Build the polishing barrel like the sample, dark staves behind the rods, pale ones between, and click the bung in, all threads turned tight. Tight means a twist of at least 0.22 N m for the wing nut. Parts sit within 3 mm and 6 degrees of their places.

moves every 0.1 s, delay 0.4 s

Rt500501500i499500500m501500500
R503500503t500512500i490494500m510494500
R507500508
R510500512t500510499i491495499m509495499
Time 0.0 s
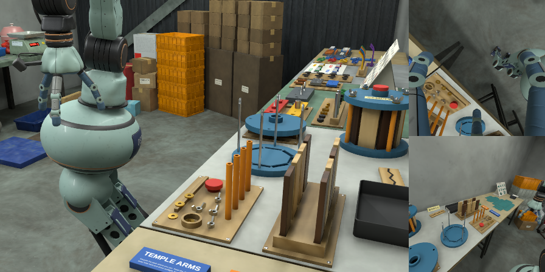C519 R420567486500600499496501600142t500418647i571541647m429541647e430463561

R511500512t500507499i491495499m509495499
R508500509t500506500i490495500m510495500
Rt500505500i490494500m510494500
Rt500506500i489494500m511494500
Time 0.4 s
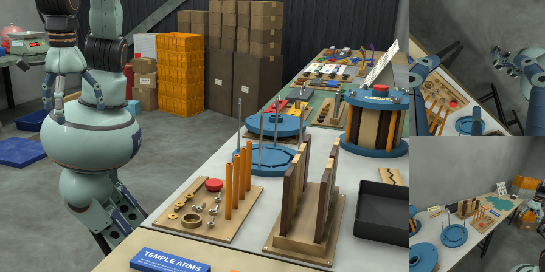C519 R423567489500600499496501600124t500430647i560535647m440535647e431462564

Rt500507500i490494500m510494500
Rt500508500i490494500m510494500
Rt500508500i490494500m510494500
Rt500509500i490494500m510494500 B500497498
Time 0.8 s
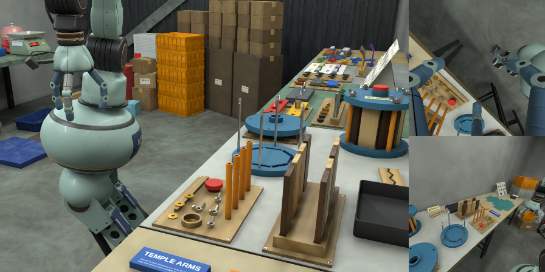C519 R425567491500600499496501600104t500437647i550529647m450529647e432461566

Rt500509500i490494500m510494500 B501493494
Rt500511500i490494500m510494500 B502488489
Rt500512500i490494500m510494500 B503484486
Rt500512500i490494500m510494500 B503480483
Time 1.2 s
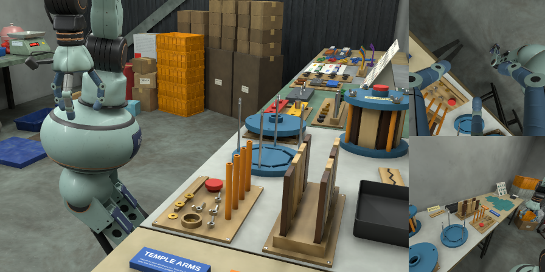C519 R425567491500600499496501600078t500446646i538522647m462522647e432461566

Rt500512500i495497500m505497500 B503476479
Rt500512500i496498500m504498500 B504472476
Rt500501500i497498499m503498499 B504469474
R501500500t500511496i483490492m517490492 B505466471
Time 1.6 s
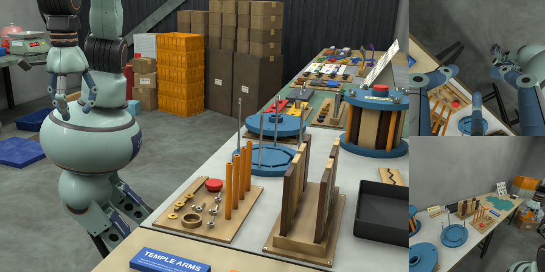C519 R423567485500600499500501600051t500460647i526515647m474515647e432461561

Rt500504499i498499499m502499499 B505465470
Rt500514495i487492493m513492493 B505464468
Rt500500502i508505504m492505504 B504462467
Rt500505498i494496497m506496497 B505462468
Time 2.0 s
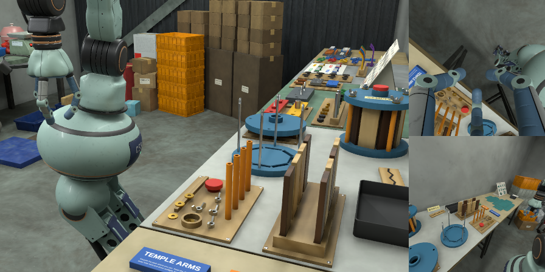C519 R415567472500600499508501600030t500471646i518510645m482510645e431461546

Rt500495503i509506504m491506504 B505462468
Ri507504503m493504503 B505462467
B505464468
B505465470
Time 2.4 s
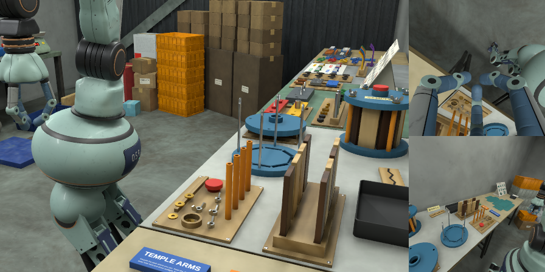C519 R407567459500600499517501599019t500480644i514508644m486508644e430461534

B504468472
B504470474
B503474477
B503477480
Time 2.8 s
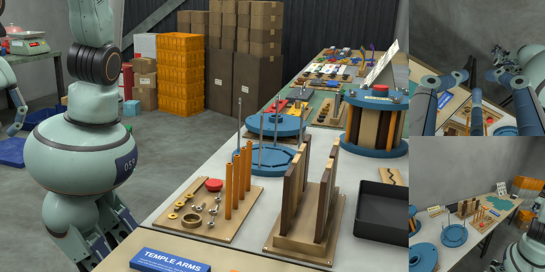C519 R397567445500600499526501597031t500476646i520512646m480512646e426461517

B503480483
B503484487
B502489491
B501494494
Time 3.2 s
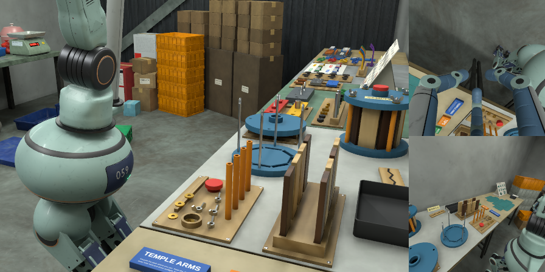C519 R386567435500600499534501594032t500476646i521512647m479512647e421461502

hold
hold
hold
hold
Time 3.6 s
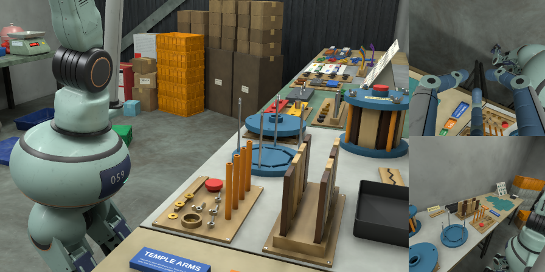C519 R383567431500600499537501593032t500476646i521512647m479512647e419461497

R500499500
R501493501500499500500
R504487502500498500500
R513487506500493500500
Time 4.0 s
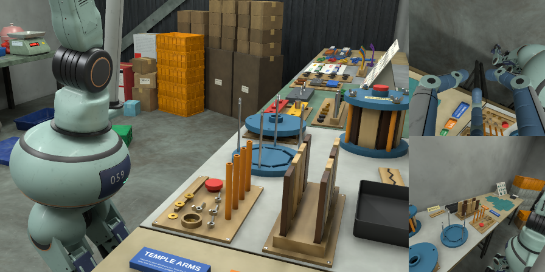C519 R383567431500600499537501593032t500476646i521512647m479512647e419461497

R524491511500487500500
R538497518500480500500
R549502522500475500500
R555505526501472500500
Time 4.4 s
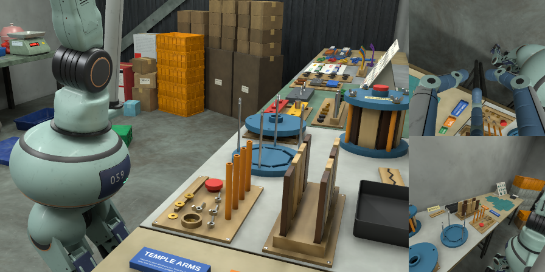C519 R384564432500600499535501594032t500476646i521512647m479512647e420461499

R558506527501470500500
R558506527500469499500
R558505527500469499500
R559505527501470499500
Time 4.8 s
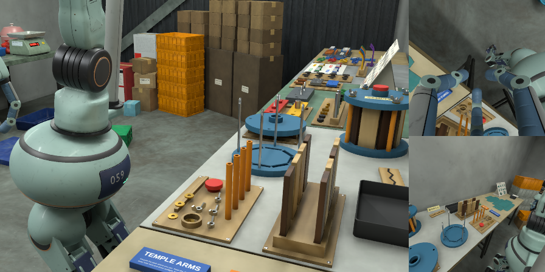C519 R405564441499600499498501600032t500476646i521512647m479512647e429458513

R560506527501469499500
R559506527501469499500
R560506528501469499500
R559506527501469498500
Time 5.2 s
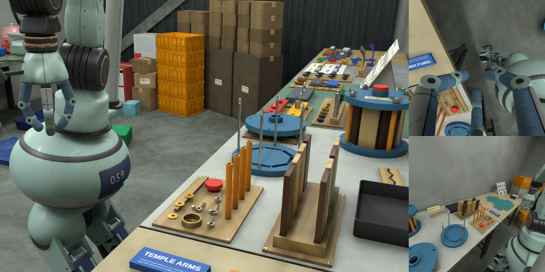C519 R427566452499600499459500591032t500476646i521512647m479512647e432457524

R560506527501468498500
R561506527501469499500
R561506527501469499500
R560506527501469498500
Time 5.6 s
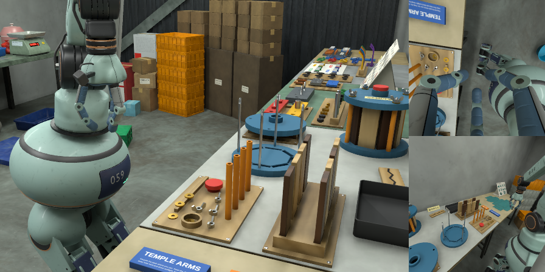C519 R455569465498600499419499559032t500476646i521512647m479512647e428457531

R560506527501469498500
R560506527501470499500
R562506527501469499500
R561506527501469499500
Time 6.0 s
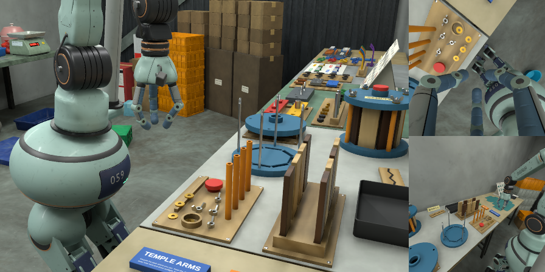C519 R478571475498600499402499521032t500476646i521512647m479512647e428457526

R559506527502469499500
R556506526502471499500
R550507522501475499500
R538513517501481499500
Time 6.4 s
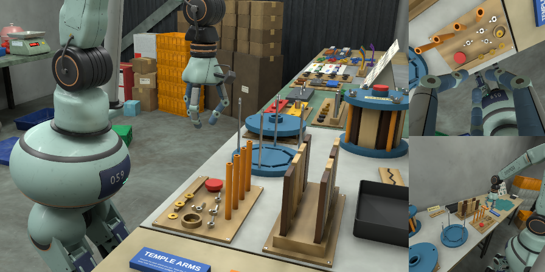C519 R503573487499600499403499476032t500476646i521512647m479512647e439459519

R525518511501488499500
R513519505500494498500
R504517501500498499500
R500510500
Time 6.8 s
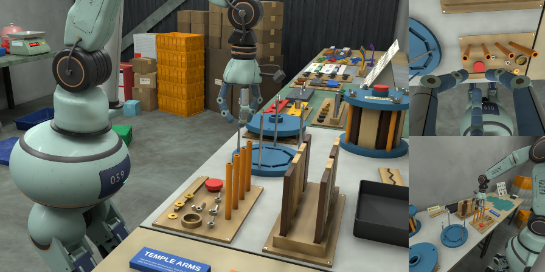C519 R526576498499600500421499439032t500476646i521512647m479512647e455464516

R500504500
R500501500
hold
R500501500t500501500i498499500m502499500
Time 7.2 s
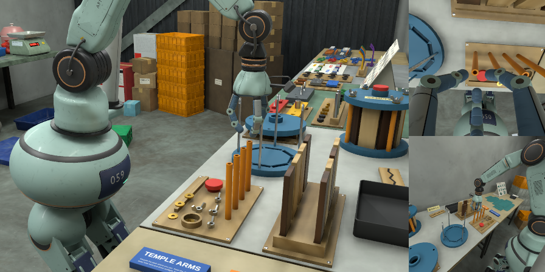C519 R530583500499600500426499433032t500476646i521512647m479512647e463468515

R500505501i499500500m501500500
R500511502500500499500
R501519502
R501523501t500504500i496497500m504497500
R500521500
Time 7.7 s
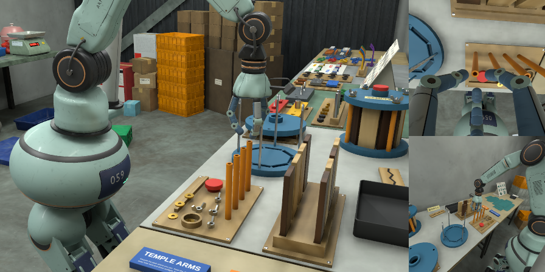C519 R530585500500600500426500433030t500477646i520511647m480512647e464469515

R500515500t500505500i495497500m505497500
R499507500t500505500i495497500m505497500
Rt500504500i495497500m505497500
Rt500505500i495497500m505497500
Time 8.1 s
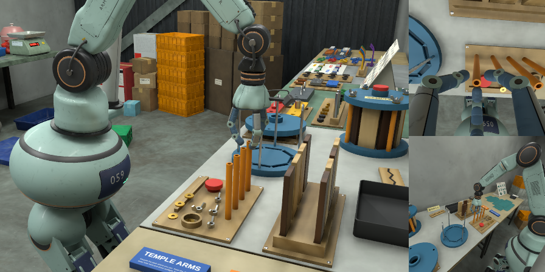C519 R531593500500600500426500433024t500480646i517510647m483510647e469471514

Rt500505500i495497499m505497499
Rt500501500i498499499m502499499
Rt500503498i494497497m506497497
R501499500t500507496i490494494m511494494
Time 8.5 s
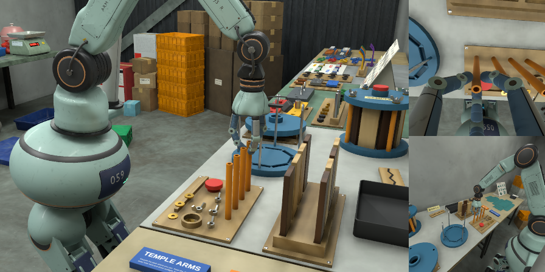C519 R530595500500600500426500433013t500485647i512507647m488507647e470472514

R501494500t500510495i487492492m513492492
R500487500
R500477500
R500466500m511493493
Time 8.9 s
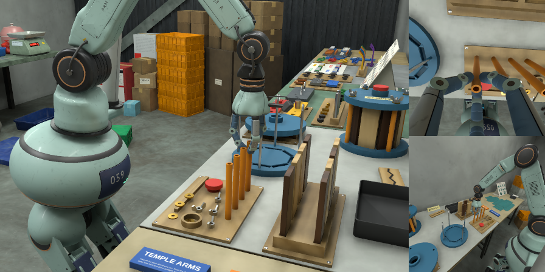C519 R530595500501600500426500433011t500486647i511506647m489506647e469472514

R501455501i489493493
R502446504
R504442510500499500500
R507442518i491492495m508492495
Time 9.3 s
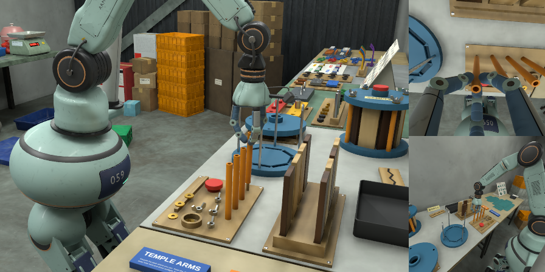C519 R531588500501600500426500433009t500486646i510506646m490506646e466470515

R511447528500498501500
R515455538501497501500
R519465546501497501500
R521474552500497500500
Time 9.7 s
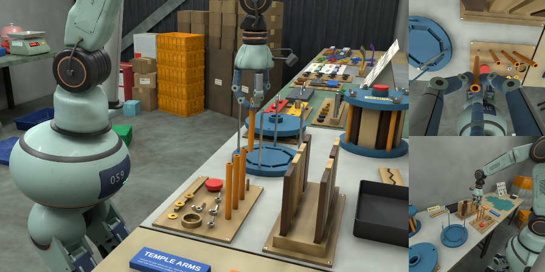C519 R532564503501600500426501433008t500485647i509506646m491507646e456464518

R522482556500496500500i492491494m508491494
R523488558501496500500
R523491558501496500500
R523491558500496500500
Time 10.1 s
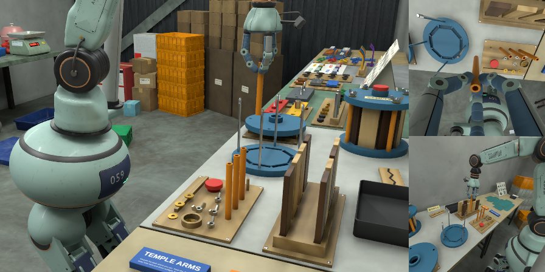C519 R538546520500600500429500430009t500485647i509506646m491506646e453463522

R522491557500496500500
R522492556501496500500t500511494i493492495m507492495
R520493552501497499500
R517496544501497499500
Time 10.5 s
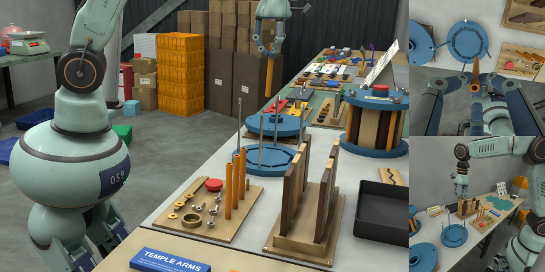C519 R549540549500600499434500425009t500485647i509505646m491506646e465468531

R511506529
R507516516
R503518507t500512494m506492496
R501515502
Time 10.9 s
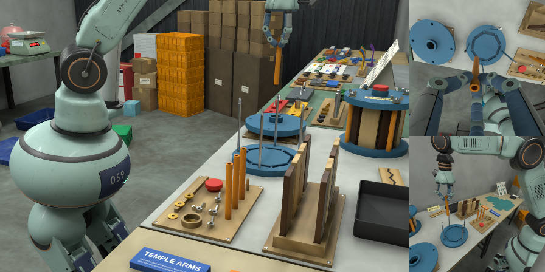C519 R558537571500600500438500422009t500484647i509505646m491505646e476476541

R500508500
hold
Ri494492495
hold
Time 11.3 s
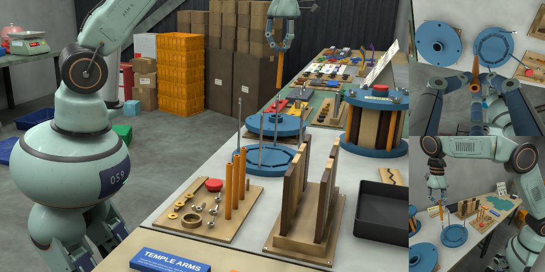C519 R560543576500600500438500421009t500485647i509505646m490505646e479479544

hold
R499501500
R498502501
R499504501i495492496m505491496
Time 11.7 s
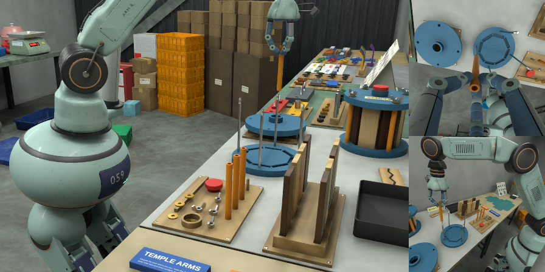C519 R559544575501600500438501421009t500485647i509505646m490505646e478479543

R500506500
R500508499
R500508500
R500508500
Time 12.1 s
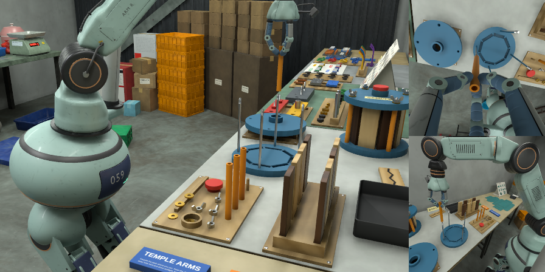C519 R559545576501600500438501421009t500484647i509505646m490505646e478479543

R500509500
hold
R500508500
hold
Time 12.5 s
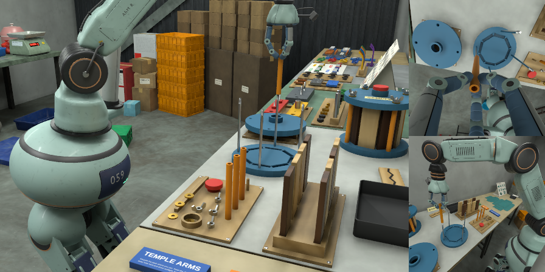C519 R559548576501600501438501421009t500485646i509505646m490505646e478479543

hold
hold
hold
hold
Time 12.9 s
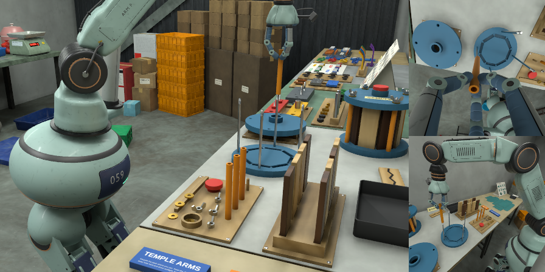C519 R559548575501600501438501421008t500484646i509505645m490504646e478478543

hold
R500503501
R500499501t500513493i496493497m505493496
R500496500
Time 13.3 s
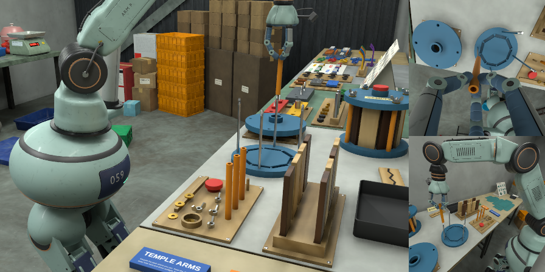C519 R559548575501600501438501421008t500484646i509504645m490504646e478479543

R500493500
R500494500
hold
hold
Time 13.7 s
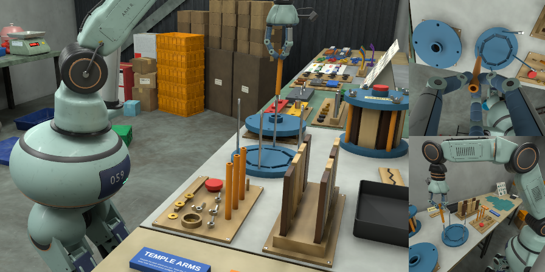C519 R559547576501600500438501421009t500484646i510505646m490504646e478479543

R499500498
R498500496
R498500495
R498500496
R499501498
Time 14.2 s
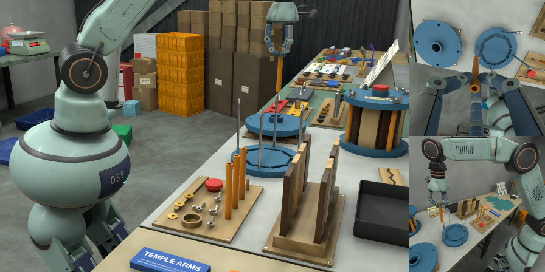C519 R559546576501600500438501421009t500484646i510505646m490504646e478479543

R500503500
R500505500
R500507500
R500508500
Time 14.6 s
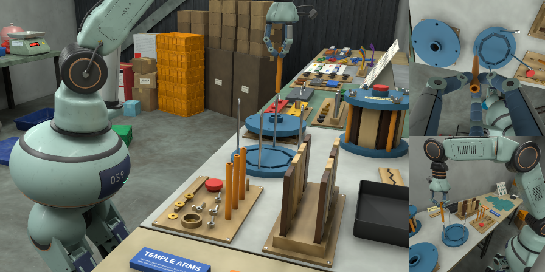C519 R558546574501600500438501421009t500484646i510505646m490504646e477477542

R500508500
R500505500
hold
hold
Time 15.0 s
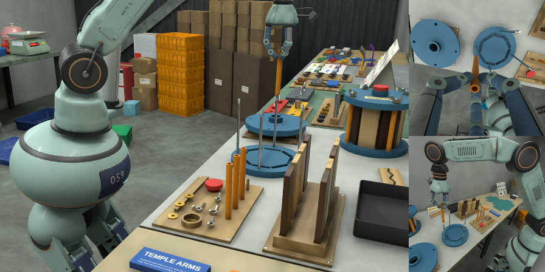C519 R558548574501600500438501421009t500484646i510505646m490504646e477478542

R499506500
R499514499
R500526499501499499500
R500537499
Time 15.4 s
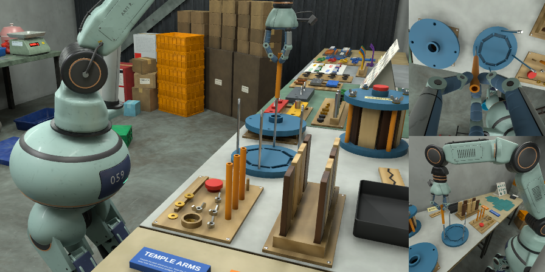C519 R558550574501600500438501421009t500484646i510505646m490504646e477478542

R499546500
R500550500
R500551500
R500548500
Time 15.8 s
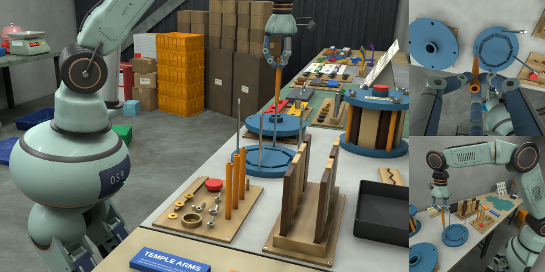C519 R558558574501600501439502421009t500484646i510505646m490504646e478479542

R500539500
R500529500
R499520500
R499512500
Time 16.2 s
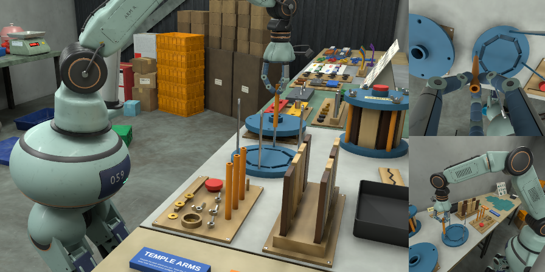C519 R558580574501600501439502421009t500484646i510505646m490504646e484484544

R500505500
hold
R500500500
hold
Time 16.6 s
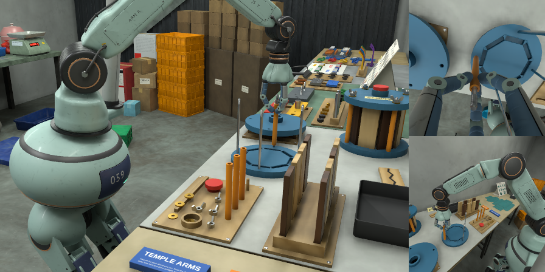C519 R558591574501600501439502421009t500484646i510505646m490504646e487487545

Rt500510496i496494498m505494497
Rt500503499i499498499m502498499
Rt500499500i501500500m499500500
Rt500497500i503502500m497501500
Rt500496500i505502500m495502500
Rt500494499i508505500m492505500
Rt500497500
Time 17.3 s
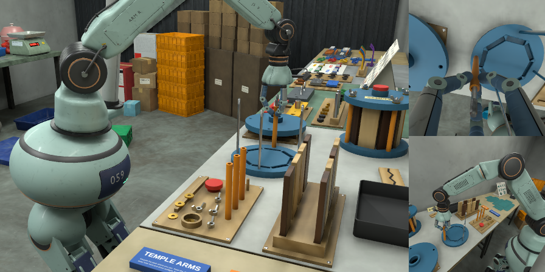C519 R558592574502600501439502421010t500483647i510505646m490505646e487487545

hold
Rt500501501m499502501
Rt500501500
hold
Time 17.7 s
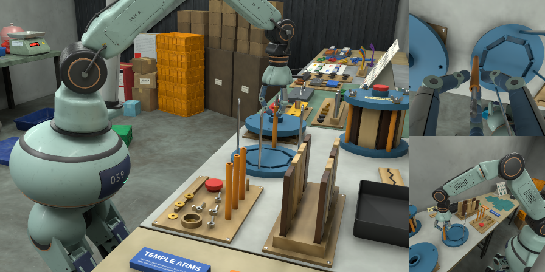C519 R558592574501600501439502421025t500477646i517509646m483509646e487487545

hold
R500493500
R500484500
R500470499
R499458497
R496453488
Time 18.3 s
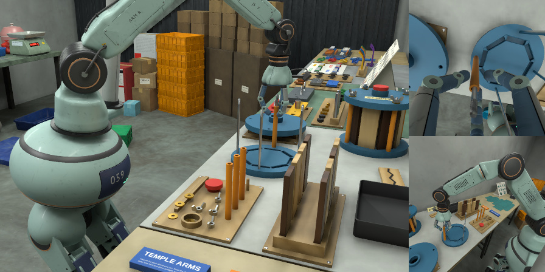C519 R558592574501600501439502421027t500479646i519510646m482511647e487487545

R491458477t500497500i502502500m498501499
R486472461
R481487449t500498500m498501500
R478499443499500501500
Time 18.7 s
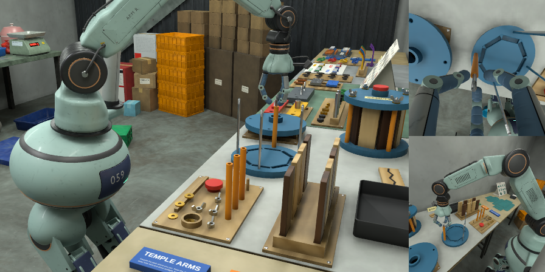C519 R558580573502600501439502421027t500479646i519510646m482511647e483483543

R478505442
R478507441
R478507442500500501500
R478507442
